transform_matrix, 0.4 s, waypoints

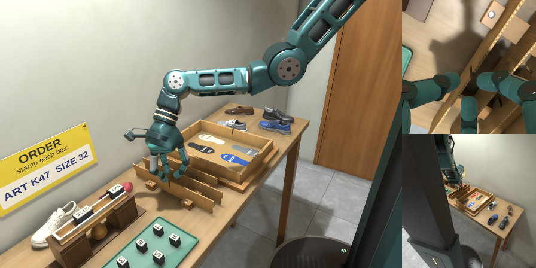R 557 181 902, 0 0 -100, -38 -92 1, 21, tips 0 -20 152, 16 9 152, -16 9 152. Base. Camera 312 728 1356, 23 -84 -49, -97 -23 -6
matrix: 0.923 -0.384 -0.002 0.557 -0.384 -0.923 -0.005 0.181 0.000 0.005 -1.000 0.902; gripper: 0.021; thumb: 0.000 -0.020 0.152; index: 0.016 0.009 0.152; middle: -0.016 0.009 0.152
base: 0.000 0.000 0.000

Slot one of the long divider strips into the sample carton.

matrix: 0.920 -0.393 -0.002 0.559 -0.393 -0.920 -0.004 0.174 0.000 0.005 -1.000 0.872; gripper: 0.022; thumb: 0.000 -0.020 0.153; index: 0.016 0.010 0.152; middle: -0.016 0.010 0.152
